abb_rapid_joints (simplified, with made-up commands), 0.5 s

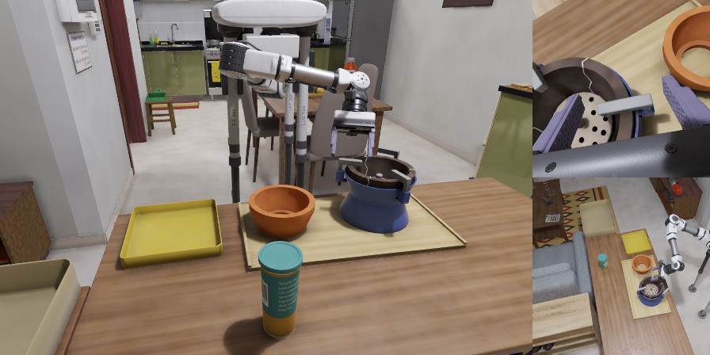R joints 33 110 -92 123 -119 94 111, 747 138 197, 69 -25 -68, -34 -94 1, 86. Torso joints 615. Camera 1551 -208 533, -89 12 -44, 14 99 0
MoveAbsJ [33.3,110.4,-92.5,122.8,-118.6,93.7,110.5], v10, fine, tool0;
g_MoveTo 85.9;
Set_torso [614.6];

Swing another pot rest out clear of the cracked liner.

MoveAbsJ [32.5,108.6,-95.7,123.4,-121.6,93.1,112.6], v60, fine, tool0;
